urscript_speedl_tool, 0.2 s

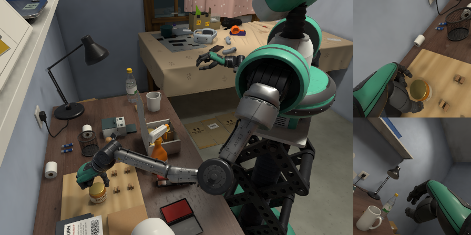R 130 556 1261, -82 57 8, -57 -82 5, 13, tips 15 33 124, 24 61 125, 7 61 125, -10 40 66, -22 39 59. L -297 723 587, 5 100 6, 99 -4 -12, 46, tips 15 -5 125, 15 -89 126, 6 -44 74, -9 -40 66, -21 -39 59. Base. Camera 821, 0 58 81, 100 0 0

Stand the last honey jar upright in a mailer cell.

speedl(in_tool([0.000, 0.000, 0.000, 0.00, 0.00, 0.00]), a=5) # right
rq_move(220) # right
set_thumb([0.000, 0.000, 0.000]) # right
set_index([0.000, 0.000, 0.000]) # right
set_middle([0.000, 0.000, 0.000]) # right
set_ring([0.000, 0.000, 0.000]) # right
set_little([0.000, 0.000, 0.000]) # right
speedl(in_tool([-0.005, -0.004, 0.057, 0.00, 0.00, 0.00]), a=5) # left
rq_move(132) # left
set_thumb([0.000, 0.000, 0.000]) # left
set_index([0.000, 0.000, 0.000]) # left
set_middle([0.000, 0.000, 0.000]) # left
set_ring([0.000, 0.000, 0.000]) # left
set_little([0.000, 0.000, 0.000]) # left
set_base([0.000, 0.000, 0.00])
